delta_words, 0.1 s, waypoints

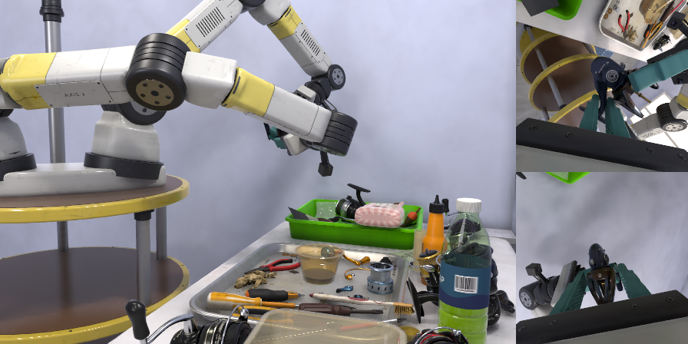R 81 49 1172, -27 6 96, -84 47 -26, 57. L 46 43 1213, -59 58 -56, 9 -65 -76, 13. Camera 314, 0 12 99, 100 -1 0

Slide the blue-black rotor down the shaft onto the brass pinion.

R right 6 up 1 near 20 tipaway 0 L right 0 tipaway 1 close 13
